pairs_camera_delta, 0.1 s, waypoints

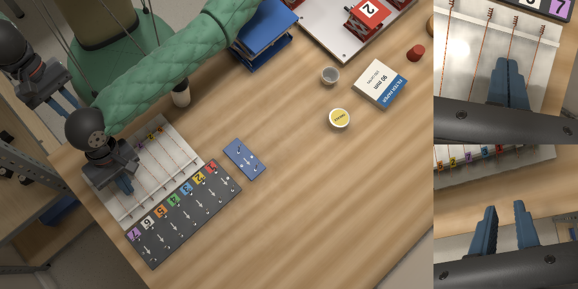R -329 -73 896, 45 61 65, -74 66 -10, 20. L -212 104 920, 20 64 74, -73 60 -32, 0. Camera 1734, -1 -30 -96

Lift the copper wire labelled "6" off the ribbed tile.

R: position x=+0 y=-1 z=+0 rotation rx=+0.0 ry=+0.3 rz=-0.3 | L: position x=+0 y=-3 z=-10 rotation rx=+0.4 ry=+0.0 rz=+0.0 grip=+1
